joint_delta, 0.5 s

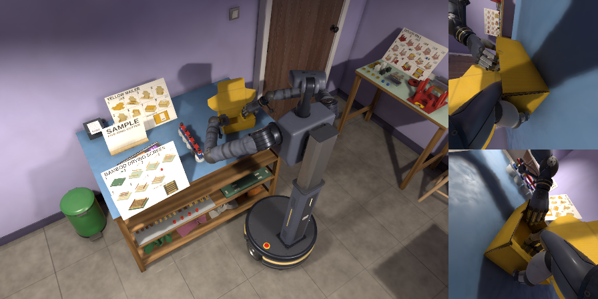R joints 67 38 -88 95 71 -34 -24, 564 -56 874, 30 3 -95, 22 97 10, 48, tips 15 17 124, 21 80 126, 4 79 125, -12 75 121, -27 77 109. L joints 42 39 -55 85 81 -40 -88, 617 140 847, 63 -7 -77, 11 99 0, 7, tips 12 -36 125, 20 -56 125, 4 -59 125, -13 -59 122, -28 -59 110. Torso joints 724. Base. Camera -803 984 2397, 58 -35 -74, -52 -85 0

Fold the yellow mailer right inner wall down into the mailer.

R466506512545271483616485t500506499i500491499m500493500r500494500l500495500 L494499502493512506479493t502492498i501502499m500500500r501501499l500502499
